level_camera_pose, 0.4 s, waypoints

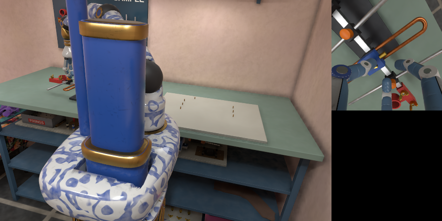R -458 370 1207, 1 100 -2, -100 0 -10, 36, tips 0 -29 148, 21 12 147, -21 12 146. Base. Camera 500, 2 41 91, 100 -6 0
R385593552501600498400500490036t500500500i500500500m500500500 B500500500

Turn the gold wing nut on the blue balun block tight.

R390590550500600499419499442031t500507498i500501500m499500500
